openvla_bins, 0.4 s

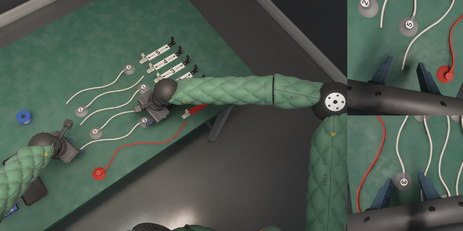R -115 7 1296, -44 41 79, -65 -76 3, 51. L -356 113 1246, 19 9 98, 74 64 -20, 50. Camera 1274, 5 -37 -93

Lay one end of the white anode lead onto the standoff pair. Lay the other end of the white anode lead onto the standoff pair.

128 128 129 130 129 128 118 128 129 129 127 126 129 116
